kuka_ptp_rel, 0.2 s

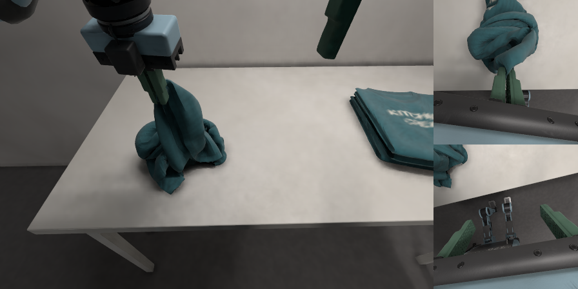R joints 158 36 -76 100 -53 115 -104, 399 -166 1156, 0 0 -100, 0 -100 0, 110. L joints 151 29 -93 100 -74 90 -120, 512 95 1031, 20 -5 -98, -20 -98 1, 4. Torso joints 314. Base. Head -1 47. Camera 223 -1 1214, 68 -1 -73, -2 -100 0

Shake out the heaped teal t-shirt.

L: PTP_REL {A1 2.44, A2 1.08, A3 2.66, A4 -0.79, A5 -1.52, A6 0.18, A7 -1.67}
L: GRIP(0.0)
